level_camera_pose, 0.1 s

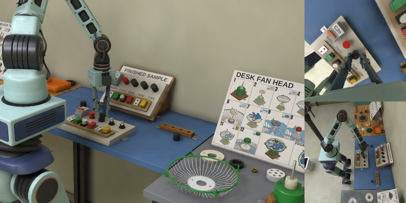R -173 643 1566, 0 100 0, 82 0 57, 25. Base. Camera 704, 2 35 94, 100 -5 0
R457661641500600500582500557025 B500500500

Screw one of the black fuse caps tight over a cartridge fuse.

R457661641500600500599500511000
